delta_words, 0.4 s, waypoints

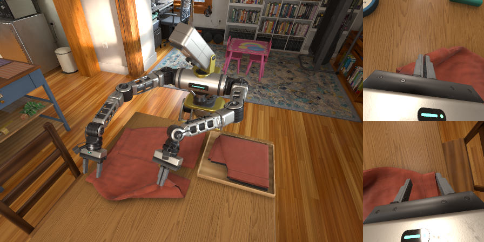R -416 781 532, -16 86 -48, -95 0 32, 62. L -83 710 440, -29 77 -57, -89 0 45, 4. Base. Camera 840, 0 66 75, 100 0 0

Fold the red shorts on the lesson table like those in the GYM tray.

R left 3 down 31 near 11 tipaway 0 close 12 L right 0 close 4 B500500500
